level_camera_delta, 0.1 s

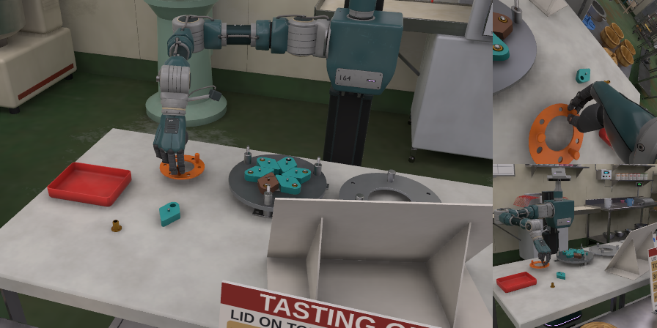R -159 668 1065, -1 99 15, -6 15 -99, 5, tips 15 37 124, 24 56 126, 6 57 125, -10 42 56, -22 42 51. Base. Camera 718, 1 52 85, 100 -2 0

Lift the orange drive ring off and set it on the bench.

R499517500499500501495t501511496i499495498m500494498r500500500l500500500 B500500500
